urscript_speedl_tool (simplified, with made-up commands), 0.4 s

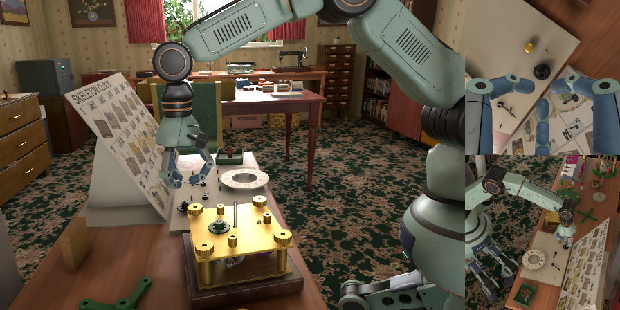R -111 287 639, 0 100 -1, -99 0 -11, 24, tips 0 -20 132, 17 10 132, -17 10 133. Base. Camera 360, -1 33 94, 100 2 0

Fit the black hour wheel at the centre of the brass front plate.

speedl(in_tool([-0.003, 0.000, 0.039, 0.00, 0.00, -0.14]), a=5)
rq_move(211)
set_thumb([0.000, 0.000, 0.000])
set_index([0.000, 0.000, 0.000])
set_middle([0.000, 0.000, 0.000])
set_base([0.000, 0.000, 0.000])
